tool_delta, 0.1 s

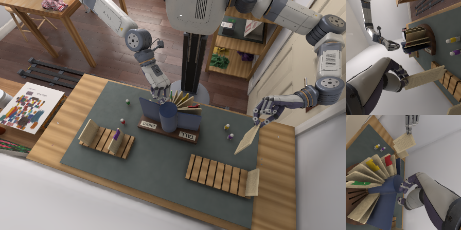R -64 573 365, -18 92 -35, 79 -8 -61, 16, tips 15 31 124, 24 62 126, 6 62 125, -10 40 66, -21 39 59. L 302 550 244, -55 47 -69, 80 6 -59, 0, tips 15 -39 124, 24 -54 126, 6 -54 125, -10 -42 56, -22 -42 51. Base. Camera 1678, -1 89 45, 100 1 0

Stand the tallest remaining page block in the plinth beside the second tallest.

R461471524496501490499t500500500i500500499m500500500r500500500l500500500 L528468464510500506500t502483493i497510496m500508496r500500500l500500499 B500500500
